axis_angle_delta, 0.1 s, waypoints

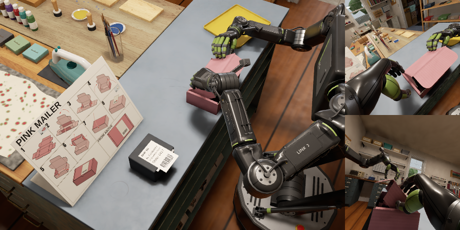R 436 -132 967, -4 89 -46, 39 44 81, 34, tips 15 23 124, 21 74 125, 4 71 125, -13 67 121, -27 69 109. L 457 95 1024, -8 -31 -95, -84 54 -11, 51, tips 15 -14 125, 21 -79 125, 4 -80 125, -12 -80 122, -27 -82 109. Base. Camera 341 941 1955, 18 -59 -79, -96 -28 -1

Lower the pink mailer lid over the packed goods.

right position: 0.0 0.0 -0.1; gripper: 3.3; thumb: 0.0 0.0 0.0; index: 0.0 -0.3 0.0; middle: 0.0 0.1 0.0; ring: 0.0 0.1 0.0; little: 0.0 0.0 0.0
left position: -0.7 0.1 0.8; rotation: 0.65 0.14 0.75 17.4; gripper: 5.0; thumb: 0.0 0.0 0.0; index: 0.0 0.0 0.0; middle: 0.0 0.0 0.0; ring: 0.0 0.0 0.0; little: 0.0 0.0 0.0
base: 0.0 0.0 0.0
